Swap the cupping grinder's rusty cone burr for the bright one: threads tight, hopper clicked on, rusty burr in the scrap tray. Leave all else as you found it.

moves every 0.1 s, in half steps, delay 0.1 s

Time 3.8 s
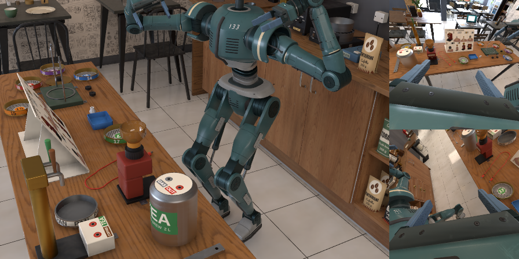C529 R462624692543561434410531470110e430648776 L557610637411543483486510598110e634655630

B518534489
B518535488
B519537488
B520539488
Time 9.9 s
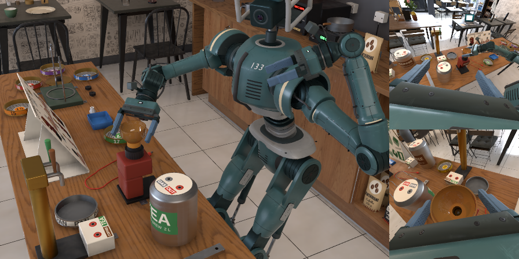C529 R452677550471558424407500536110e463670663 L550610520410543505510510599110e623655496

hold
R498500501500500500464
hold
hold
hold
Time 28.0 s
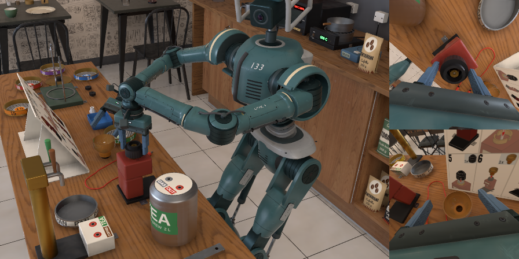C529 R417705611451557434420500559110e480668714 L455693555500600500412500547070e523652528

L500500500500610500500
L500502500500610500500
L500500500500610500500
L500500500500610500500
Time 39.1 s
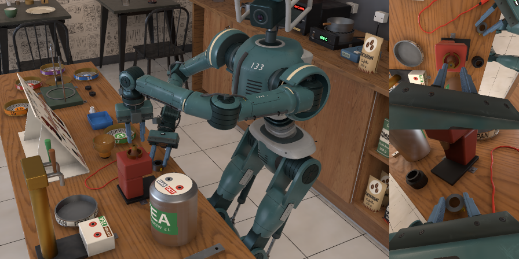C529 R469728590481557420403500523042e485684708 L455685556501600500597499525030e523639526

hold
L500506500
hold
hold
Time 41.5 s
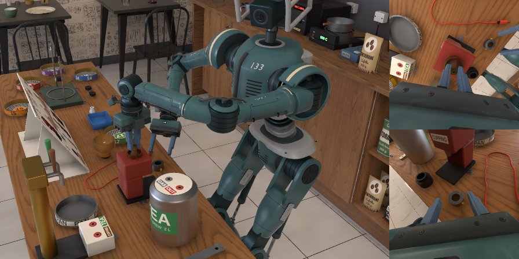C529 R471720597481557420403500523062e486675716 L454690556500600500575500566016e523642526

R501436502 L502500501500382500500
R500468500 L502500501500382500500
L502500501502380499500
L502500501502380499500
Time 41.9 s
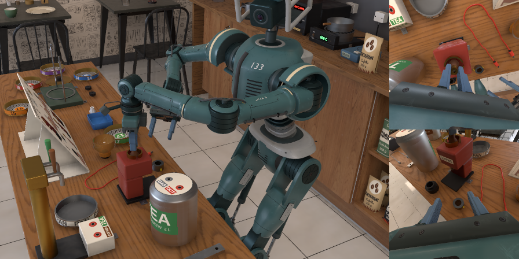C529 R471703599481557420403500523062e483667718 L454690555500600500491500600016e523642526

L502500501502382499500
L503500503502382499500
L503500503502382499500
L503500503502382499500
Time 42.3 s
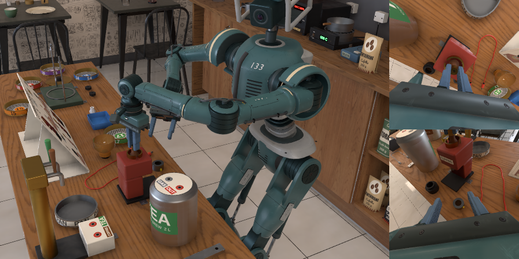C529 R471703599481557420403500523062e483667718 L454690555500600499420500559016e523643526

R502500499 L501500504502382499500
L501500504502382499500
L501500504502382499500
L501500504502382499500
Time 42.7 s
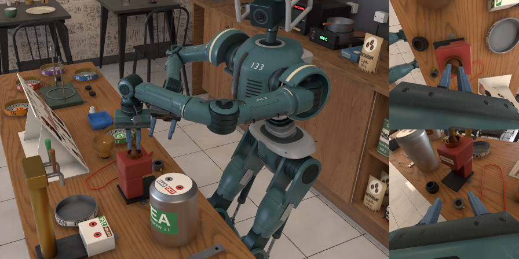C529 R471703598481557420403500523062e483667718 L454690555500600499402500480016e523643526

L501500504502406501500
L499500504502452501500
L499500502502486499500
hold
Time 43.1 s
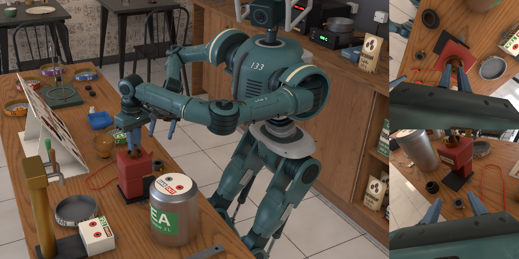C529 R471703598481557420403500523062e483667718 L455690555500600499432499427016e523644526

hold
hold
L499500502501548502510
L499500502501594502500
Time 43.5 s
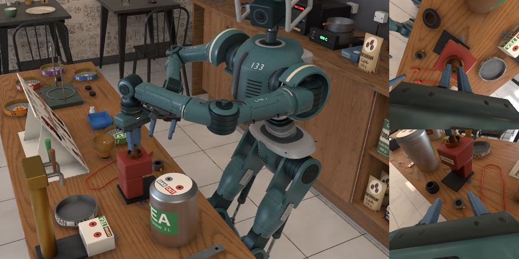C529 R471703598481557420403500523062e483667718 L455690555500600499431500427016e523644526

L501500502500616500500
L500500500500616500500
L500500500500618500500
L499500498498618501500
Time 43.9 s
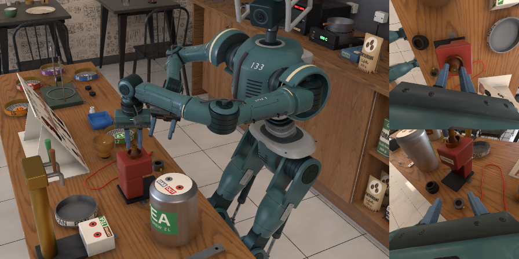C529 R471703599481557420403500523062e483667718 L455690556500600500400500500026e523643526

L500500500498618501500
L500500500500618500500
L500500500500618500500
L500500500500616500500
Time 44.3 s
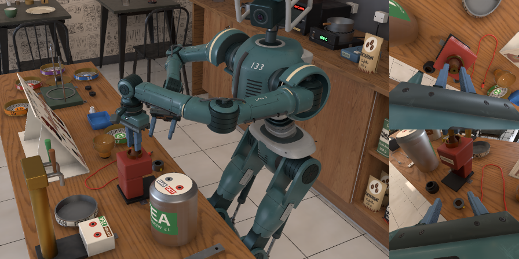C529 R471703599481557420403500523062e483667718 L455690556500600500426500567026e523642526

L500500500501616502500
L500500500501618502500
L499500498498618501500
L500500500498618501500
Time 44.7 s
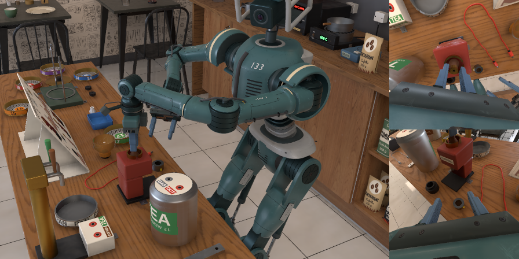C529 R471703599481557420403500523062e483667718 L455690555500600500510500599026e523642526

L500500500500618500500
L500500500500618500500
L500500500500616500500
L500500500500616500500
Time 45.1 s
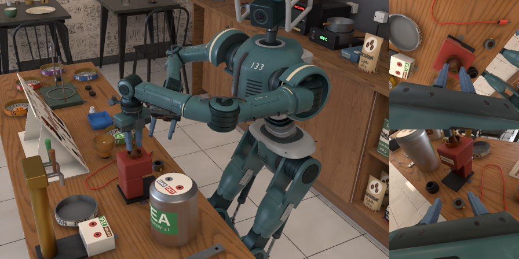C529 R471703599481557420403500523062e483667718 L455690555500600500574500567026e523641526

L500500500500618500500
L500500500499618502500
L500500500499618502500
L500500500500618500500
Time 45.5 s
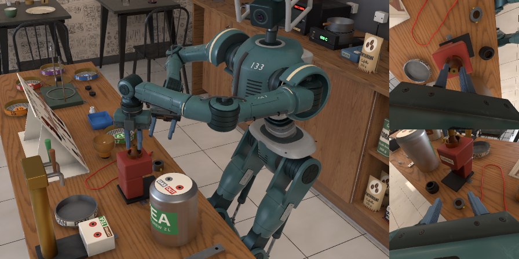C529 R471703599481557420403500523062e483667718 L454690555500600500599500490026e523641526

L500500500500618500500
L500500500500618500500
L500500500498616501500
L500500500498610501500
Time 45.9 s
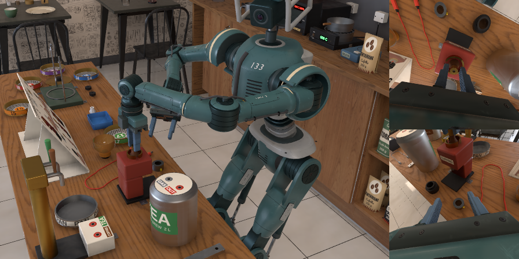C529 R471703599481557420403500523062e483667718 L455690555500600500550500414026e523641526

L500500500500572500500
L500500500500528500500
hold
L500500500500500500474
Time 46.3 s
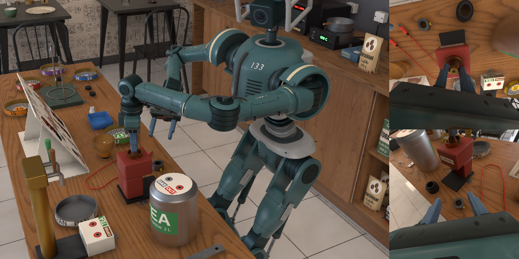C529 R471703599481557420403500523062e483667718 L455690555500600500510500401026e523641526

hold
hold
hold
L500500500500492500500
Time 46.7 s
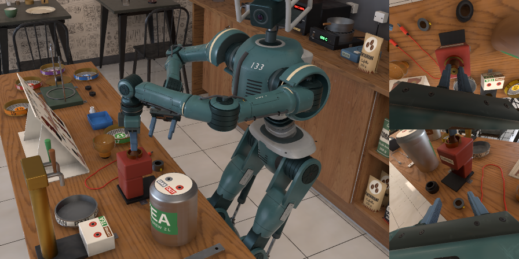C529 R471703599481557420403500523062e483667718 L455690555500600500510500401016e523641526

L500500500500452500500
L500500500500410500500
L500500500500388500500
L500500500500384500500
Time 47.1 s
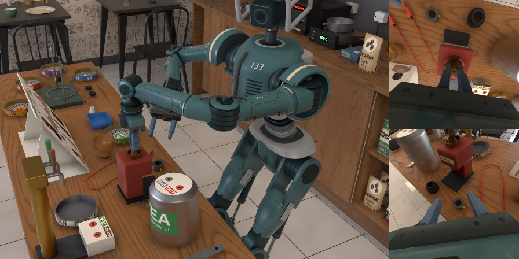C529 R471703599481557420403500523062e483667718 L455690555500600500550500413016e523641526

L500500500502382499500
L500500500502382499500
L499500498502382499500e498510501
L499500498500382500500
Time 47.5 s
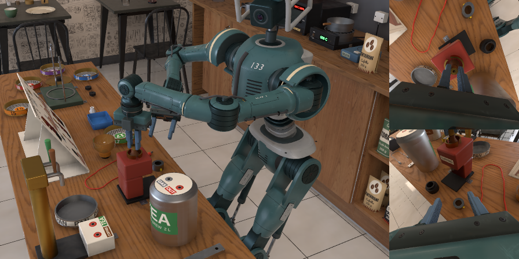C529 R471703599481557420403500523062e483667718 L454690555500600500595500469016e523641526

L499500498500382500500
L500500500500384500500
L502500499500384500500
L502500499502382499500
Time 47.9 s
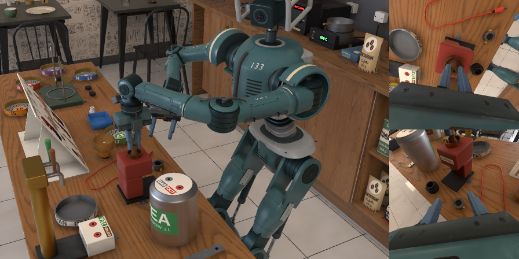C529 R471703599481557420403500523062e483667718 L454690555500600500581500558016e523642526

R500500500 L502500499502382499500
L502500499502382499500
L502500499501382498500
L502500499501382498500
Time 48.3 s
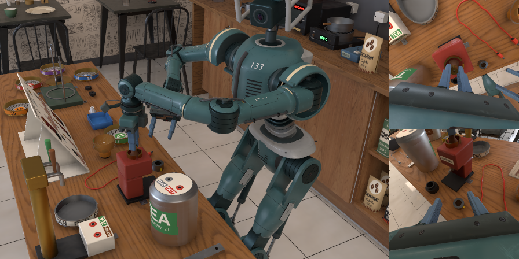C529 R471703599481557420403500523062e483667718 L454690555499600500511500599016e523642526

L502500499499382498500
L500500500500382500500
L500500500500382500500
L500500500502384499500
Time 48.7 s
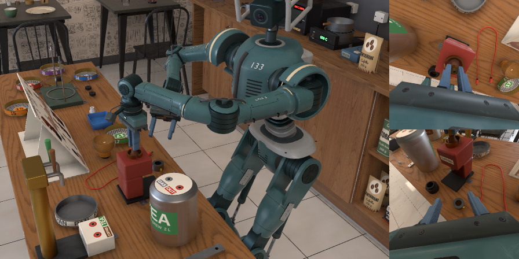C529 R471703599481557420403500523062e483667718 L454690555500600500433500574016e523642526

L500500500502384499500
L500500500502382499500
L500500500500382500500
L500498500500382500500
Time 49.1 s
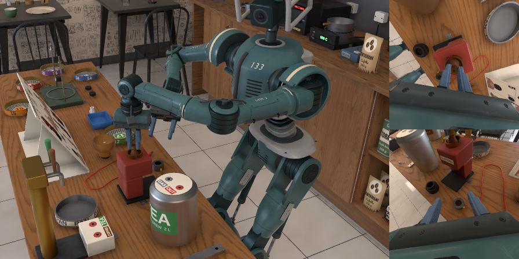C529 R471703599481557420403500523062e483667718 L454690555500600500400500501016e523643526

L500498500500382500500
L500498500502390499500
L500498500502430499500
L500498500500472500500
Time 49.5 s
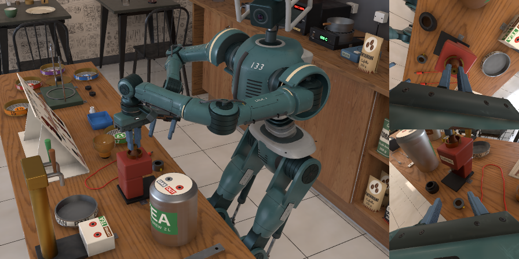C529 R471703599481557420403500523062e483667718 L454690555500600500429500430016e523643526

L500500500500494500500
hold
L500500500500508500510
L500500500500548500500
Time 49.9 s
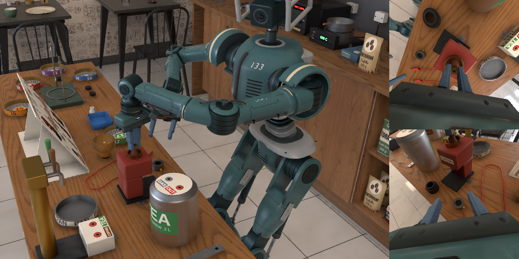C529 R471703599481557420403500523062e483667718 L454690555500600500433500426016e523644526

L500500500500590500500
L500500500498612501500
L500500500498616501500
L500500500500618500500
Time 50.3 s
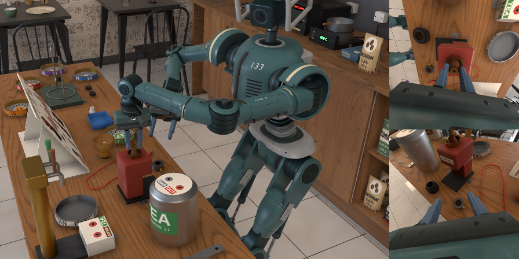C529 R471703599481557420403500523062e483667718 L454690555500600500402500479026e523643526

L500500500500618500500
L500500500500618500500
L500498500499618502500
L500498500501616502500
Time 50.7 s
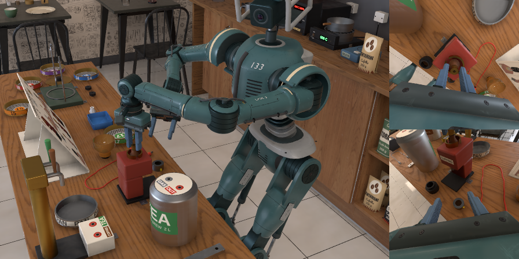C529 R471703599481557420403500523062e483667718 L455690555500600500419500559026e523642526

L500500500500616500500
L500502500498618501500
L501500502498618501500
L500500500500618500500
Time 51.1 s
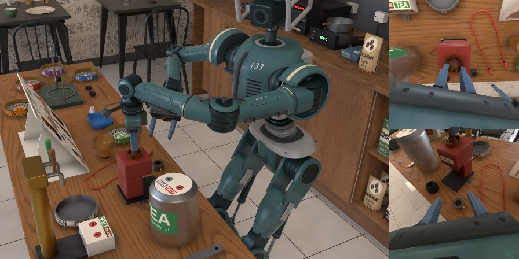C529 R471703599481557420403500523062e483667718 L454690555500600500489500599026e523642526

L500500500500618500500
L500500500500618500500
L500500500500618500500
L500500500500616500500
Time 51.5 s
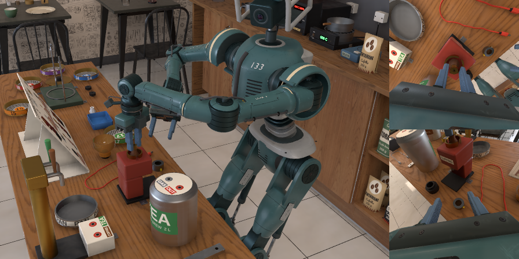C529 R471703599481557420403500523062e483667718 L455690555500600500567500574026e523641526

L500500500501616502500
L500500500499618502500
L500500500498618501500
L500500500498618501500
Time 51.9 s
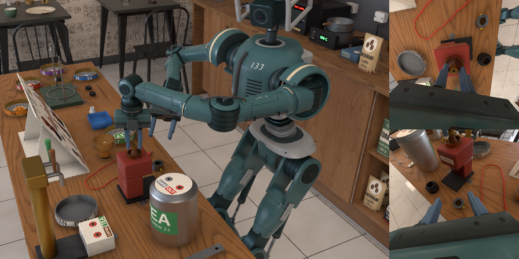C529 R471703599481557420403500523062e483667718 L455690555500600500599500511026e523641526

L500500500500618500500
L500500500500618500500
L500500500500616500500
L500500500500616500500
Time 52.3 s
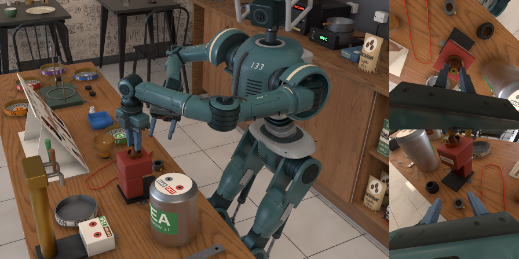C529 R471703599481557420403500523062e483667718 L455690555500600500567500426026e523641526

L500500500498610501500
L500500500498572501500
hold
L500500500500504500500
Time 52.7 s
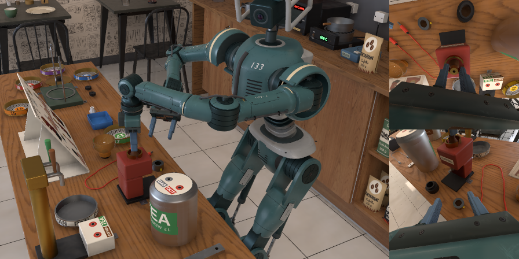C529 R471703599481557420403500523062e483667718 L455690555500600500511500401026e523640526

L500500500500500500474
hold
hold
hold
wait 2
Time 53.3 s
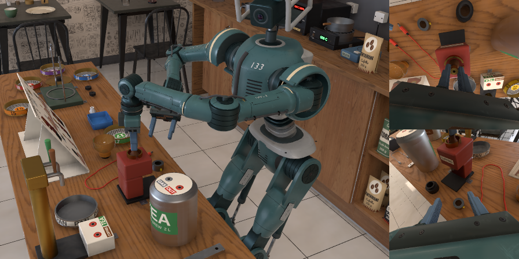C529 R471703599481557420403500523062e483667718 L455690555500600500511500401017e523640526

L500500500500492500500
L500500500502454499500
L500500500502412499500
L500500500502388499500
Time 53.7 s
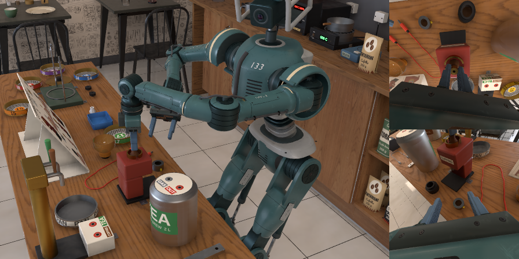C529 R471703599481557420403500523062e483667718 L455690555500600500523500403016e523640526

L500500500500382500500
L500500500500382500500
L499500498500382500500e500508500
L499500498502382499500
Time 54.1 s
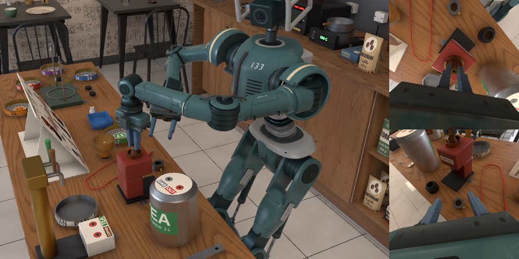C529 R471703599481557420403500523062e483667718 L455690555500600500581500441016e523640526

L499500498502382499500
L499500498500382500500
L499500498500382500500
L501500498500384500500
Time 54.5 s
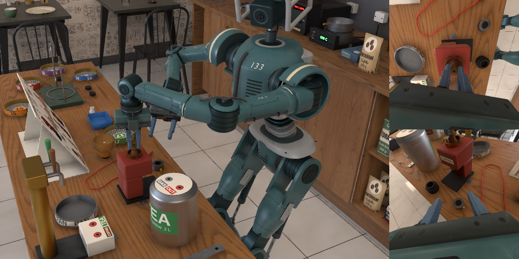C529 R471703599481557420403500523062e483667718 L454690556500600500595500531016e523642526

L502500499500384500500
L502500499501382498500
L502500499501382498500
L502500499501382498500
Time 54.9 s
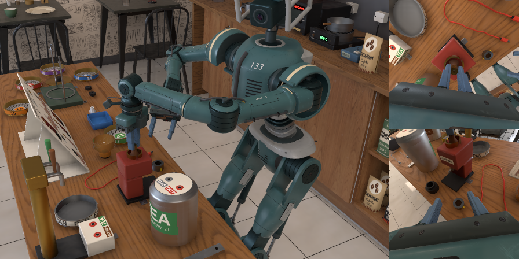C529 R471703599481557420403500523062e483667718 L454690555500600500541500591016e523642526

L502500499500382500500
L502500499500382500500
L502500499500384500500
L502500499502382499500
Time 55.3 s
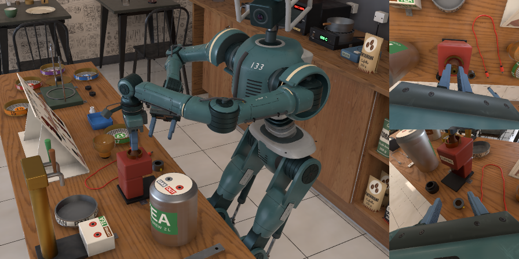C529 R471703599481557420403500523062e483667718 L454690555500600500460500591016e523642526

L500500500502382499500
L500500500502382499500
L500500500502382499500
L500500500502382499500
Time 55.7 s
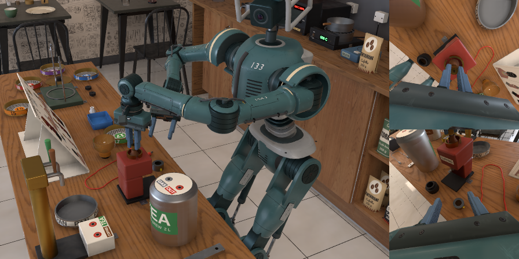C529 R471703599481557420403500523062e483667718 L454690555500600500405500531016e523642526

L500500500502384499500
L500500500500384500500
L500500500500390500500
L500500500502428499500
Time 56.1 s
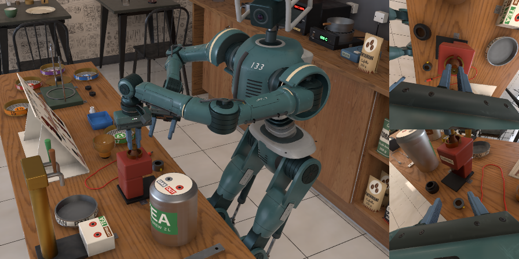C529 R471703599481557420403500523062e483667718 L454690555500600500413500451016e523643526

L500500500502470499500
hold
hold
L500500500500548500510
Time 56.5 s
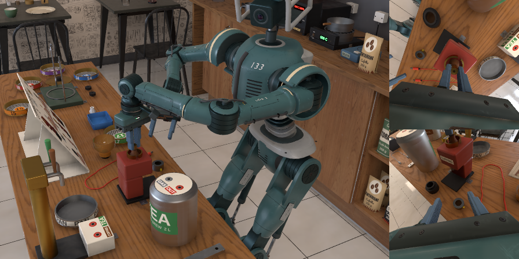C529 R471703599481557420403500523062e483667718 L455690555500600500433500426016e523643526

L500500500500594500500
L500500500498616501500
L500500500498616501500
L500498500500618500500
